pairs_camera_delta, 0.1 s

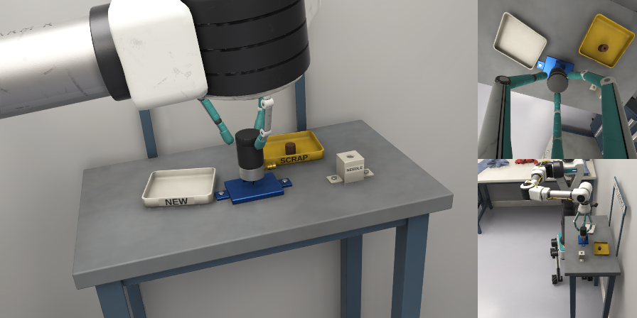R 16 -38 829, 9 89 45, 100 -9 -3, 48, tips 0 -30 199, 26 16 199, -27 15 199. Camera 1294, -9 -89 -45

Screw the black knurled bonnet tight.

position x=+0 y=+0 z=+0 rotation rx=-0.8 ry=-8.1 rz=-4.0 grip=-7 thumb thumb_x=+0 thumb_y=+3 thumb_z=+0 index index_x=-3 index_y=-2 index_z=+0 middle middle_x=+3 middle_y=-2 middle_z=+0
